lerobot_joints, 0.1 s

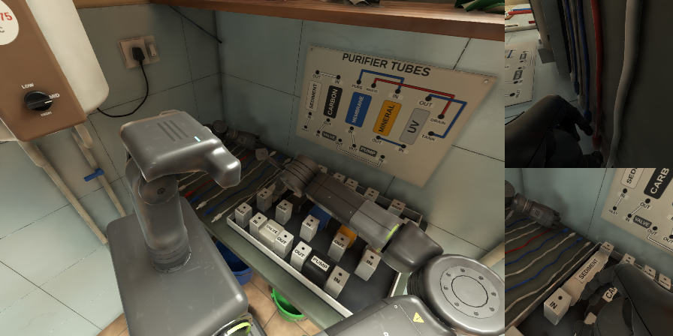R joints 115 19 -87 113 -99 61 -99, 378 117 1056, -17 31 -94, 88 48 0, 30, tips 15 25 124, 24 69 126, 6 69 125, -10 41 66, -21 39 60. L joints 73 80 -76 78 144 -33 -134, 582 512 918, 81 20 -55, -24 97 0, 13, tips 15 -27 124, 15 -66 125, 6 -44 75, -10 -40 66, -21 -39 59. Torso joints 237. Base. Camera 28 -249 1569, 43 63 -65, 82 -57 0
{"right_j1.pos": 115.0, "right_j2.pos": 18.9, "right_j3.pos": -86.9, "right_j4.pos": 113.5, "right_j5.pos": -99.4, "right_j6.pos": 61.3, "right_j7.pos": -98.8, "right_grip.pos": 31, "right_thumb_x.pos": 15.1, "right_thumb_y.pos": 24.6, "right_thumb_z.pos": 124.2, "right_index_x.pos": 23.9, "right_index_y.pos": 68.9, "right_index_z.pos": 125.7, "right_middle_x.pos": 5.9, "right_middle_y.pos": 69.4, "right_middle_z.pos": 125.4, "right_ring_x.pos": -10.3, "right_ring_y.pos": 40.5, "right_ring_z.pos": 66.0, "right_little_x.pos": -21.4, "right_little_y.pos": 39.3, "right_little_z.pos": 59.7, "left_j1.pos": 72.6, "left_j2.pos": 80.1, "left_j3.pos": -76.2, "left_j4.pos": 78.2, "left_j5.pos": 143.9, "left_j6.pos": -33.1, "left_j7.pos": -133.9, "left_grip.pos": 14, "left_thumb_x.pos": 14.9, "left_thumb_y.pos": -26.9, "left_thumb_z.pos": 124.4, "left_index_x.pos": 15.1, "left_index_y.pos": -66.5, "left_index_z.pos": 125.2, "left_middle_x.pos": 6.3, "left_middle_y.pos": -43.7, "left_middle_z.pos": 74.5, "left_ring_x.pos": -9.8, "left_ring_y.pos": -40.0, "left_ring_z.pos": 65.7, "left_little_x.pos": -20.9, "left_little_y.pos": -39.4, "left_little_z.pos": 59.2, "t1.pos": 236.8, "forward.pos": 0.0, "left.pos": 0.0, "turn_left.pos": 0.0}

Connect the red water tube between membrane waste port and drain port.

{"right_j1.pos": 115.0, "right_j2.pos": 18.8, "right_j3.pos": -86.8, "right_j4.pos": 113.5, "right_j5.pos": -99.4, "right_j6.pos": 61.3, "right_j7.pos": -98.8, "right_grip.pos": 31, "right_thumb_x.pos": 15.2, "right_thumb_y.pos": 23.9, "right_thumb_z.pos": 124.3, "right_index_x.pos": 23.9, "right_index_y.pos": 68.1, "right_index_z.pos": 125.2, "right_middle_x.pos": 6.0, "right_middle_y.pos": 69.4, "right_middle_z.pos": 125.4, "right_ring_x.pos": -10.4, "right_ring_y.pos": 40.7, "right_ring_z.pos": 65.8, "right_little_x.pos": -20.6, "right_little_y.pos": 39.3, "right_little_z.pos": 60.0, "left_j1.pos": 71.9, "left_j2.pos": 79.9, "left_j3.pos": -76.1, "left_j4.pos": 78.0, "left_j5.pos": 144.6, "left_j6.pos": -32.8, "left_j7.pos": -134.8, "left_grip.pos": 14, "left_thumb_x.pos": 15.1, "left_thumb_y.pos": -26.9, "left_thumb_z.pos": 124.8, "left_index_x.pos": 15.4, "left_index_y.pos": -66.5, "left_index_z.pos": 125.8, "left_middle_x.pos": 6.3, "left_middle_y.pos": -43.7, "left_middle_z.pos": 74.5, "left_ring_x.pos": -9.9, "left_ring_y.pos": -40.0, "left_ring_z.pos": 66.2, "left_little_x.pos": -20.6, "left_little_y.pos": -39.4, "left_little_z.pos": 59.2, "t1.pos": 236.8, "forward.pos": 0.0, "left.pos": 0.0, "turn_left.pos": 0.0}
